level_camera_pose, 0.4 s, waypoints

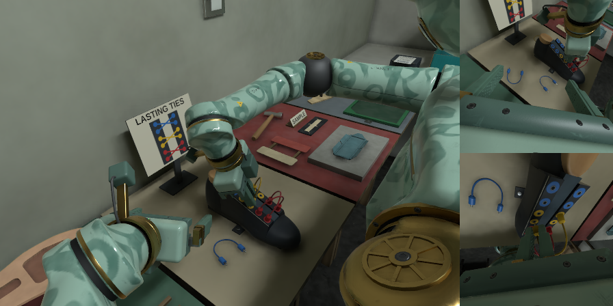R 29 442 491, 36 92 14, 19 -22 96, 10. L -109 359 352, 13 54 83, 99 0 -16, 110. Base. Camera 549, -2 55 83, 100 3 0
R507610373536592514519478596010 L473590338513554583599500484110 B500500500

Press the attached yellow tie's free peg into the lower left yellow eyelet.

R507613373536592514519478596000
